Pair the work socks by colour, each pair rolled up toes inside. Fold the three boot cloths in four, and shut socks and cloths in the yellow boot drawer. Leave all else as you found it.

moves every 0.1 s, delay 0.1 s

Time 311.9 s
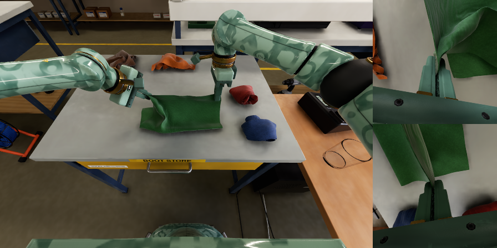C554 R530593347501599485497515599002e580543305 L467591346538581545464558427002e385535283 E500554

R501493493501499500500 L499494491490490504500
R501493493501499500500 L499494491490491504500
R501493493501499500500 L498494491490491505500
R500493493501499500500 L498494491490491505500
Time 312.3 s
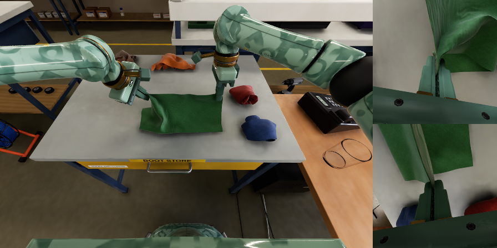C554 R530590344501599487495513599002e584541304 L466589343527589537472544415002e389530286 E500554

R500493494501499500500 L499494491490491504500
R501493493502500500500 L499494490491490504500
R501493492 L498494490491490504500
R501494491501499501500 L499494489490491504500
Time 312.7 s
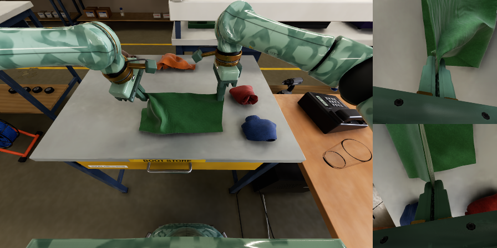C554 R530587341501599490495510599002e587539303 L466586338515595526484528405002e394522289 E500554

R501494491501498501500 L499494488490491504500
R501494491501499500500 L499495487490491504500
R501493489502499500500 L498495485490490504500
R501494487502499500500 L499495483491491504500
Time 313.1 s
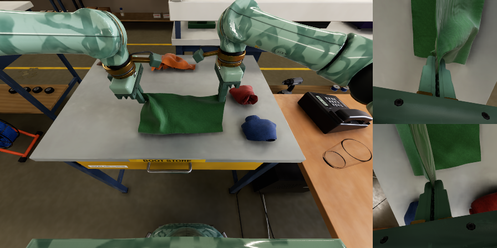C554 R531585338501600492493508599002e590538302 L465584333508599515495515401002e398518291 E500554

R502494482502499500500e512500495 L500495478492493504500
R503495477503499500500 L500496474494494503500
R503495474504499500500 L500496471495495502500
R502495475503499500500 L500497472495496502500
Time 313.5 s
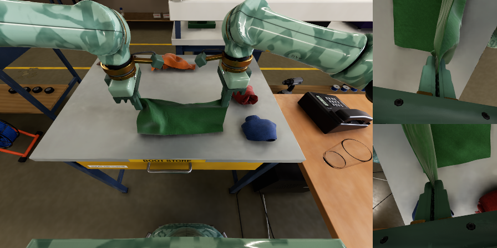C554 R532582329500600497491503600002e595537300 L465582324502600505505505400002e400513290 E500554

R501496479 L501498477496496502500
R501498486501500500500 L501499485497498501500
R501499493 L500499492
hold
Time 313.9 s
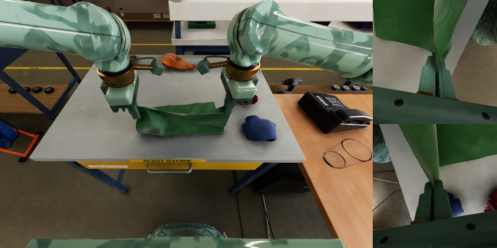C554 R532581322500600500491500600002e599535298 L465581315500600500509500400002e400510289 E500554

L500499499500499500500
hold
hold
R500499499
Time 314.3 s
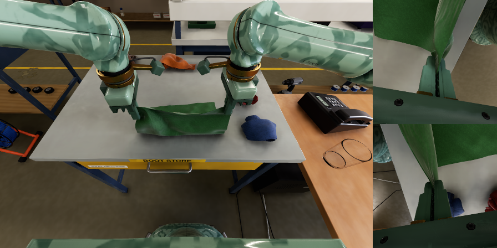C554 R532581322500600500491500600002e600535298 L465581315500600500510500401002e399510289 E500554

hold
hold
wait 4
R500500505500499500500 L499500504
R500500512499499500500 L498501510499500500500
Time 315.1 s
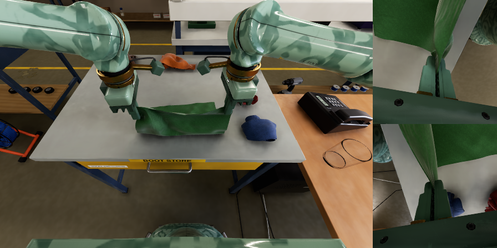C554 R532581323500600500490500600002e599535298 L465581316500600500510500400002e400510289 E500554

R499502518498499500500 L497503516498500499500
R499504522 L496504519498499499500
R498505523499499500500 L495505520498499500500
R498506523498499500500 L496506520498499500500
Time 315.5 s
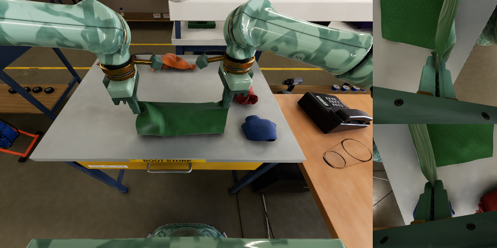C554 R532583332500600496489504599002e595537300 L463583324500600496511496401002e401513291 E500554

R498508522498499500500 L497508519498500500500
R499510521498500500500 L496510520497500499500
R498512520498500500500 L497513519497500499500
R498514519497500500500 L497514517497500500500e510510508
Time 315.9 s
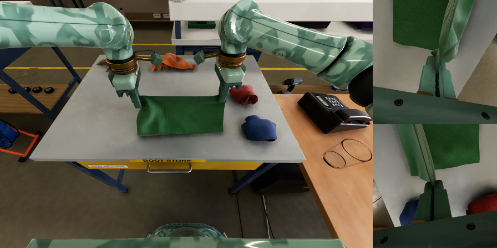C554 R531587340500600492488508599002e590539302 L462587331501600492511492401002e403516294 E500554

R498516517497500499500 L497516516497500500500e510509507
R498517516498500499500 L497517515497500500500
R497519515498500499500 L497518514497499500500
R498519514497500500500 L498519513497500499500
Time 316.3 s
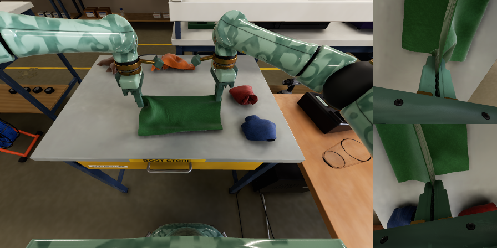C554 R530594348501599487489513599002e582543304 L461595339501599487511487401002e408522298 E500554

R498520513497500500500 L498520511497500499500
R498520511498500499500 L497520510498500500500
R498517508498500499500 L498516507498500500500
R499511505 L499511504
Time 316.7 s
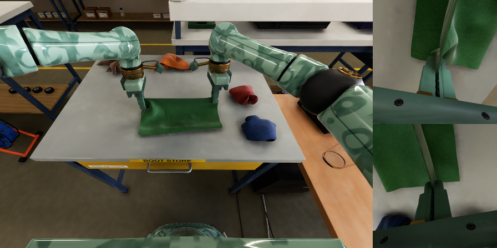C554 R529603353502598482488518598002e573548305 L460604343502598482511482402002e412529300 E500554

R500505502 L499505502
hold
hold
R500500499
hold
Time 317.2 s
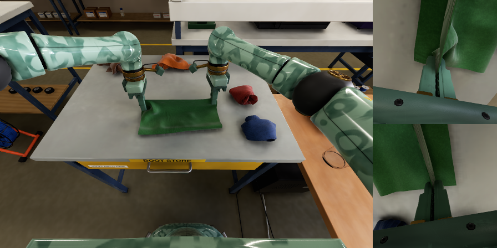C554 R529605354502598482489518598002e570549305 L459606344502598482511481402002e413531301 E500554

R501500499
R501500498 L500499498
R501501498 L500499498499499500500
R502501498499500500500 L500499497
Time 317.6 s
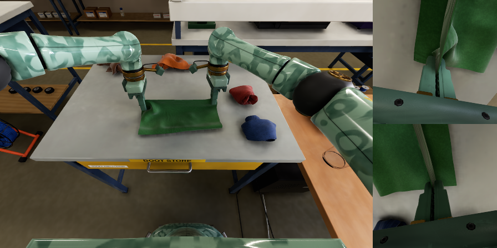C554 R529606354502598482489518598002e571550305 L459606344502598481511481402002e413531301 E500554

hold
R501500499
hold
L500500499
hold
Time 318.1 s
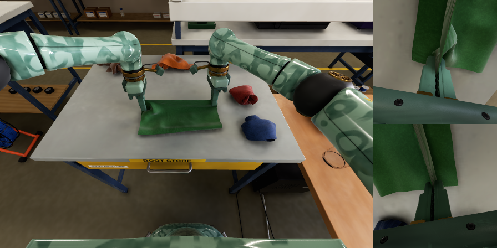C554 R529606353502598481489519597002e571550305 L460606344502598481511481403002e413531301 E500554

hold
hold
R501490502501500499500 L499489502501500500500
R501479505502500500500 L499478505502500500500
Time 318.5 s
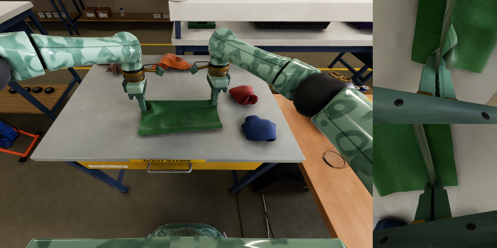C554 R529606353502598481489519598002e571550305 L460606344502598481511481403002e413531301 E500554

R501470506504500500500 L499471507504498501500
R501467505505500500500 L499470507505495501500
R503471503504499500500 L498476503504491501500
R506477500503500500500 L497484498503487501500
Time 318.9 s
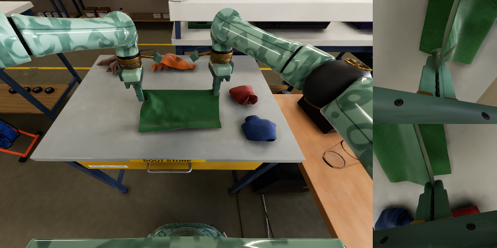C554 R529593356502599487489513599002e573544306 L459594347502599487517487402002e412525300 E500554

R509482497503500500500 L496489495502485501500
R513484496503500500500 L496490494502484501500e492485493
R516486495502500499500 L494492492502484501500
R519487495502500499500 L492493492503484502500
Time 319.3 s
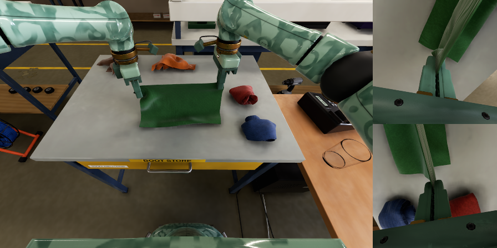C554 R533585354500600492488508599002e580539305 L459589344503600492540491409002e409518297 E500554

R523489495503500498500 L490494492503483502500
R525490494503500498500 L489495491502483502500
R528491495503501498500 L487497491502483502500
R530492495503501497500 L486498492502483503500
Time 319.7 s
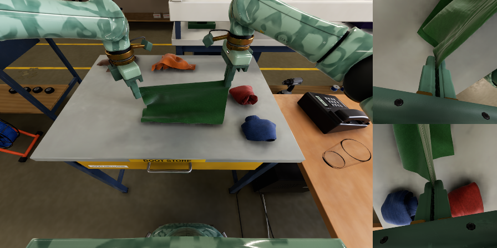C554 R538581352499600495488504599002e587537303 L458586341503600496558495419002e406514295 E500554

R528492495503501497500 L486499494502483503500
R526492494503501498500 L489500494502483502500
R516492493 L497499494501485501500
R509495495 L499499497500491500500
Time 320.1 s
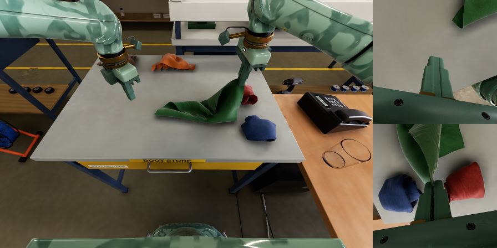C554 R549577349500600500489500599002e599535298 L454586339500600500578500438000e403510292 E500554

L500500499500497500500
hold
hold
hold
hold
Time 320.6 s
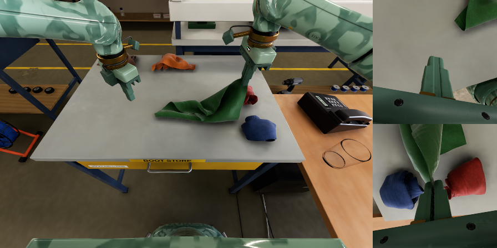C554 R550576349500600500489500599002e599535298 L454586338500600500580500440000e403510292 E500554

hold
hold
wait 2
R496494496503500500500 L499497498502501497540
R492487493505501500500 L499495497505503494540
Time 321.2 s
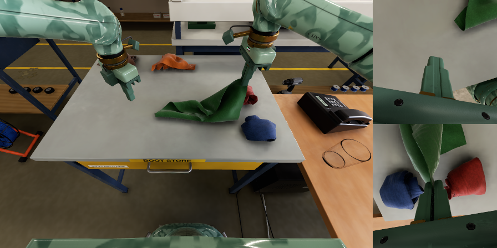C554 R549576349500600500489500599002e599535298 L454586338501600500580499439000e403510291 E500554

R488480490508501501500 L498492495507506491540
R485476489509501501500 L498490494508507488530
R484473489510502501500 L499490493509507487500
R483472489510502501500 L499490493509507488500
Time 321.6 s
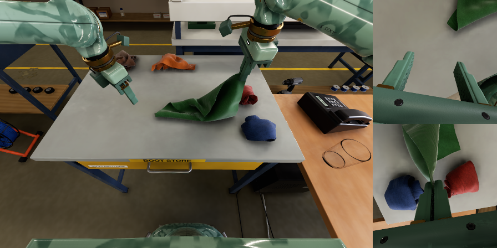C554 R543566344499599515491485598002e601529296 L454582336518598512573495432060e390514283 E500554

R483471490510501501500 L500490494509507488500
R483471491510501501500 L501491494509507487500
R483470491510502501500 L501493494509507487500
R482469492511502501500 L502493494509508487500
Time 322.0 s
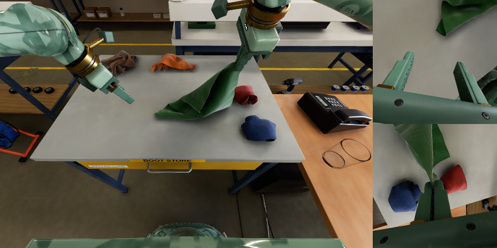C554 R536553340499595530494470595002e600521296 L454578334538590522564492423060e379520274 E500554

R482468493512501501500 L503493493509508487500
R482467494513501501500 L504493493508507487500
R482465494514501501500 L504493493508507487500
R482464494514501500500e487480500 L504493493509507487500
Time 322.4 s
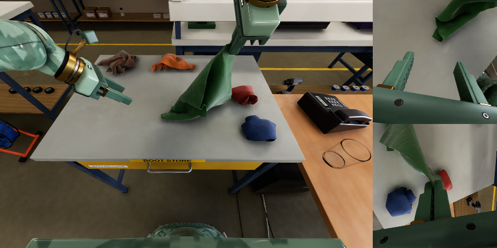C554 R528539338498588548496452588002e596512295 L456575331557578527553491416060e373527265 E500554

R482464495513501500500 L504493494509507488500
R481464496513501501500 L505493494509507488500
R482463496514501501500 L505493494509507487500
R482463495514501500500 L505494493509507487500
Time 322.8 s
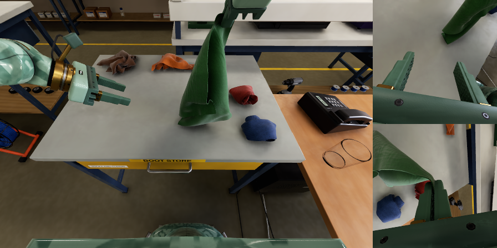C554 R521525336498578562498438578002e591504295 L457573329571564530544494410060e370531260 E500554

R481462496513501500500 L505495493509507488500
R482464497512501501500 L505495494508507489500
R486471498510501501500 L505496495506505491500
R491480499507501500500 L504497497504503494500
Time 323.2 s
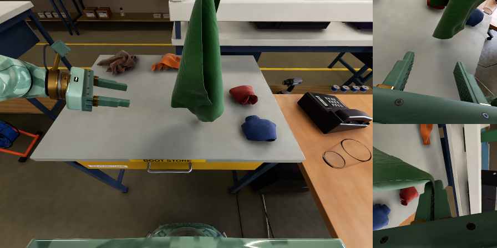C554 R512508334499564577500423564002e582492291 L460570326584545529534499406060e368537254 E500554

R496490499504500500500 L502498498503502497500
hold
R501499500
hold
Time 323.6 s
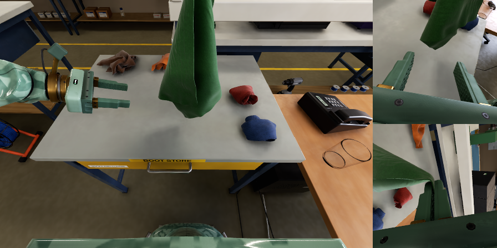C554 R511506334499562579500421562002e581491291 L460570326586542529532501405060e367538254 E500554

hold
R500500499
hold
hold
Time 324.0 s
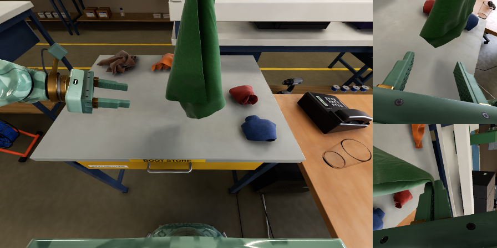C554 R511506334499562579500421562002e581491291 L460570326586542529532501405060e368538254 E500554

hold
E500493
E500475
E500457
